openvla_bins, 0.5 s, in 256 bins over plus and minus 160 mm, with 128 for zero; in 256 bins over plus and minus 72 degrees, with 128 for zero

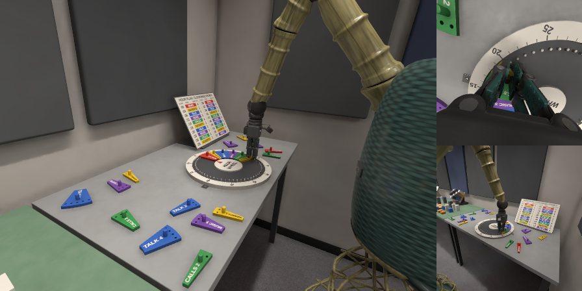R 167 38 1059, -4 95 32, -38 28 -88, 11. Camera 417, 5 -94 -33

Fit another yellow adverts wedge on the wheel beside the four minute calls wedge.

128 128 128 128 129 128 59
